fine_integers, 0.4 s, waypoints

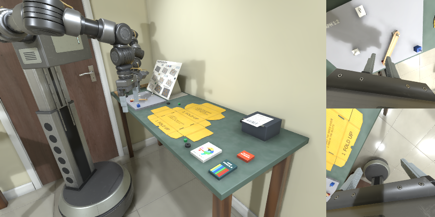R 552 -212 1000, 0 0 -100, 0 -100 0, 110. L 342 353 891, 2 -18 -98, 14 -97 18, 29. Base. Camera 890 -866 1261, -26 89 -38, 97 24 -10
55226,-21248,99953,-31408,9,14,11000,34179,35292,89058,29534,2145,72,2918,0,0,0

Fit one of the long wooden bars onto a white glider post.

55224,-21177,99977,-31415,7,-1,11000,30064,49855,88286,29625,6007,-184,2918,1,2,1
